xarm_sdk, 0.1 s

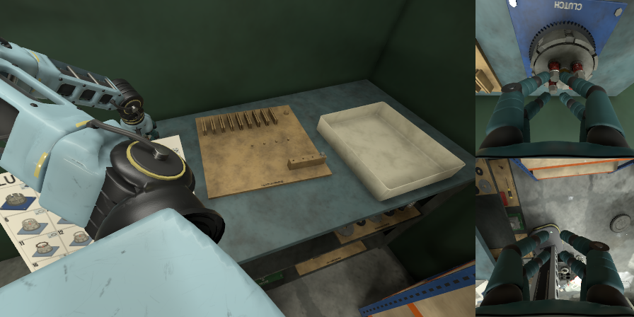R 434 -259 273, 0 0 -100, -30 -96 0, 15, tips 19 -16 131, 19 15 131, -19 16 131, -19 -16 131. L 110 691 125, 3 37 -93, -99 17 3, 12, tips 19 14 131, 19 -15 131, -19 -14 131, -19 15 131. Base. Head 58 49. Camera 93 67 638, 34 56 -75, 85 -52 0
right.set_servo_cartesian([434.1, -259.0, 273.3, 179.9, -0.2, -17.3])
right.set_gripper_position(112)
right.move_thumb(18.6, -15.6, 130.6)
right.move_index(18.6, 15.4, 131.0)
right.move_middle(-18.6, 15.8, 130.7)
right.move_ring(-18.6, -15.6, 130.7)
left.set_servo_cartesian([109.8, 691.4, 124.8, 178.0, 21.9, -100.3])
left.set_gripper_position(93)
left.move_thumb(18.5, 13.9, 131.2)
left.move_index(18.6, -14.5, 131.3)
left.move_middle(-18.6, -14.0, 131.2)
left.move_ring(-18.6, 15.4, 130.7)
base.move(0.0, 0.0, 0.0)
head.move(58.5, 48.7)

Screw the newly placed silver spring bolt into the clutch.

right.set_servo_cartesian([434.0, -258.9, 273.5, 179.9, -0.2, -17.3])
right.move_thumb(18.6, -15.6, 130.4)
right.move_index(18.6, 15.2, 130.9)
right.move_ring(-18.6, -15.3, 130.3)
left.set_servo_cartesian([109.6, 692.9, 124.9, 178.2, 22.6, -99.0])
left.set_gripper_position(76)
left.move_thumb(18.5, 11.9, 130.8)
left.move_index(18.6, -15.6, 131.3)
left.move_middle(-18.6, -10.7, 131.2)
left.move_ring(-18.6, 12.1, 131.2)
head.move(58.4, 48.7)
